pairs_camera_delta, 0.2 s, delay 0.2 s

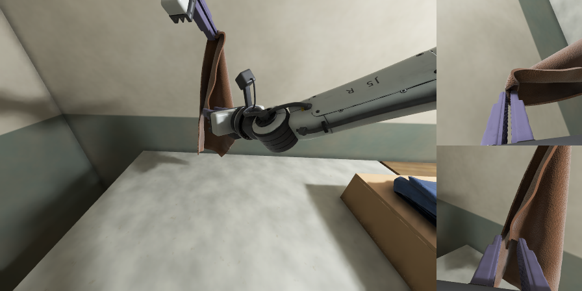R -21 -106 460, -45 -31 84, 89 -24 39, 27. L -20 -328 424, 36 2 93, -21 97 7, 6. Base. Head 6 32. Camera 1357, 0 -85 -52

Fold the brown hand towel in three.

R: position x=-15 y=-10 z=+27 | L: position x=+0 y=+0 z=+0 rotation rx=+0.0 ry=+0.0 rz=+0.0 grip=+1 | base forward=+0 left=+0 turn_left=+0.0
